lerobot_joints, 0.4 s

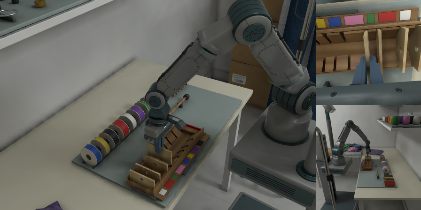R joints -68 35 -30 114 28 38 15, 385 323 115, 0 0 -100, -10 100 0, 5. Torso joints 511. Base. Camera -146 1001 897, 51 -65 -57, -79 -61 -2
{"j1.pos": -68.5, "j2.pos": 34.7, "j3.pos": -29.7, "j4.pos": 114.5, "j5.pos": 27.9, "j6.pos": 37.6, "j7.pos": 15.0, "grip.pos": 5, "t1.pos": 510.6, "forward.pos": 0.0, "left.pos": 0.0, "turn_left.pos": 0.0}

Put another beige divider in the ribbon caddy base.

{"j1.pos": -67.3, "j2.pos": 36.3, "j3.pos": -28.2, "j4.pos": 114.8, "j5.pos": 29.1, "j6.pos": 35.6, "j7.pos": 13.9, "grip.pos": 0, "t1.pos": 510.6, "forward.pos": 0.0, "left.pos": 0.0, "turn_left.pos": 0.0}
